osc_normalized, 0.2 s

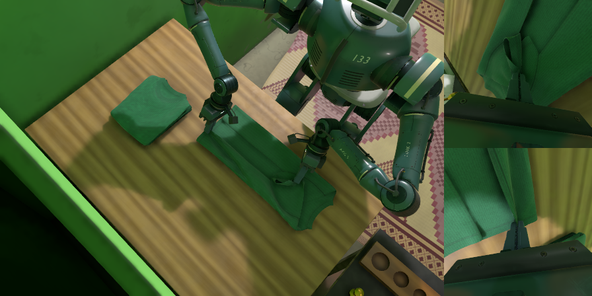R 428 -221 25, 37 0 -93, 93 -1 37, 2. L 353 124 32, 57 11 -81, -76 -30 -58, 2. Base. Camera 888 238 1304, -31 -27 -91, -69 72 3

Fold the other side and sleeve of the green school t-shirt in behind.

[0.000, 0.000, 0.000, 0.000, 0.000, 0.000, 0.68, 0.000, 0.000, 0.000, 0.004, 0.005, 0.000, 0.83, 0.000, 0.000, 0.000]
